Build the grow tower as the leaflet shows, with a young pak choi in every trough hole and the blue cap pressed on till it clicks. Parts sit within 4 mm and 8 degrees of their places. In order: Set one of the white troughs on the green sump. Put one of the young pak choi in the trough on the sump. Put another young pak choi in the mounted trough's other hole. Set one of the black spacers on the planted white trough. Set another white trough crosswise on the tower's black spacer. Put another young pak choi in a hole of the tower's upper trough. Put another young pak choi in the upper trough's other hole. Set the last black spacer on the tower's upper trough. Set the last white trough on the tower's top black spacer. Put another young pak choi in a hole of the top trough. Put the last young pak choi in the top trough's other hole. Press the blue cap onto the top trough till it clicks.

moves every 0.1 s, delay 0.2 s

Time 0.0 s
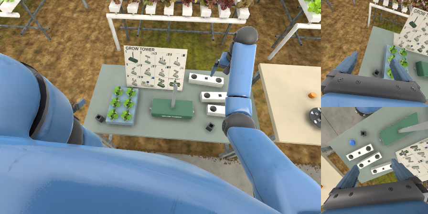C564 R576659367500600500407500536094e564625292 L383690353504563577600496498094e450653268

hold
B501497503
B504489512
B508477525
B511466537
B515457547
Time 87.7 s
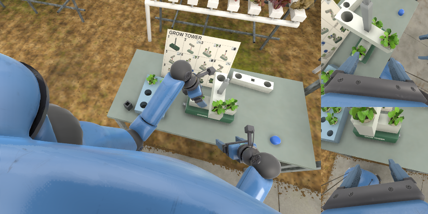C564 R574676294493585553599500513080e535646198 L546661342551586506512500401085e470649286

L464519531500493499500
L464519532500493500500
L464519533500493500500
L465519533501493500500
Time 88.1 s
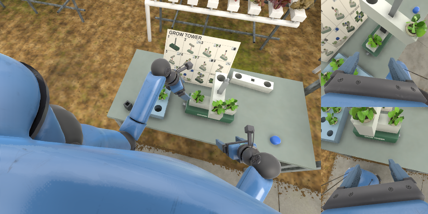C564 R574676294493585553599500513080e535646198 L529669356552585512523500403085e464650284

L466520534501493500500
L466520534501494500500
L466519534501494499500
L465520534500493499500
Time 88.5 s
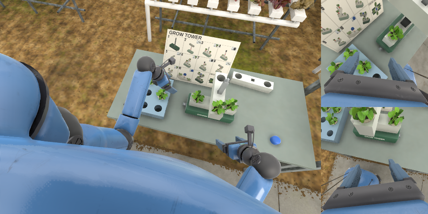C564 R574676294493585553599500513080e535646198 L513677371551585517533500406085e460650287

L465520533500493500500
L465519532501493500500
L466518531501494500500
L469516527501494500500
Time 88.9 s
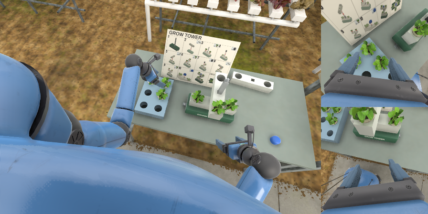C564 R574676294493585553599500513080e535646198 L498686386550584522542499409085e458648294

L476512519501495500500
L485508512
L493503506500499500500
L498500502
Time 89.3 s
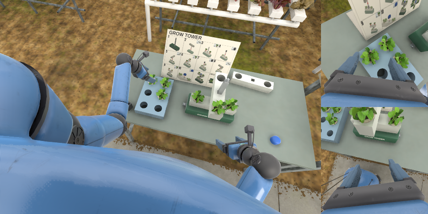C564 R574676294493585553599500513080e535646198 L485694397548583527549500413085e455646301

hold
hold
hold
hold
hold
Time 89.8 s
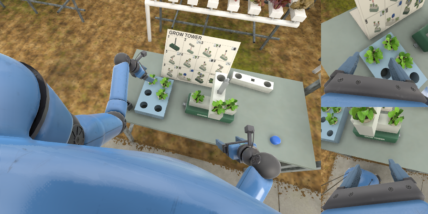C564 R574676294493585553599500513080e535646198 L483695399548583528550500413085e454645303

L503506501
L505513502501499500500
L507519504
L508523504
L507522504
L505518504
